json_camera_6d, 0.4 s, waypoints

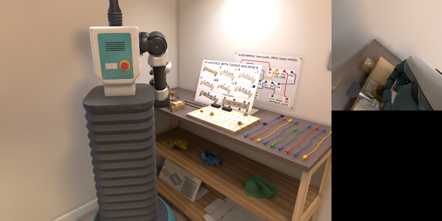R -82 -133 1642, 1 93 37, -66 -27 70, 0, tips 17 38 104, 19 52 106, 6 43 74, -10 40 66, -21 39 59. Base. Camera 510, -2 -94 -35
{"arm": {"position": [-0.082, -0.133, 1.642], "rotation": [-0.755, 0.244, -0.608, -0.655, -0.272, 0.705], "gripper": 0.000, "thumb": [0.017, 0.038, 0.104], "index": [0.019, 0.052, 0.106], "middle": [0.006, 0.043, 0.074], "ring": [-0.010, 0.040, 0.066], "little": [-0.021, 0.039, 0.059]}, "base": [0.000, 0.000, 0.000]}

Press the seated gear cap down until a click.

{"arm": {"position": [-0.079, -0.120, 1.644], "rotation": [-0.755, 0.240, -0.610, -0.655, -0.255, 0.711], "gripper": 0.000, "thumb": [0.018, 0.041, 0.104], "index": [0.020, 0.050, 0.106], "middle": [0.006, 0.043, 0.071], "ring": [-0.010, 0.040, 0.064], "little": [-0.021, 0.039, 0.057]}, "base": [0.000, 0.000, 0.000]}
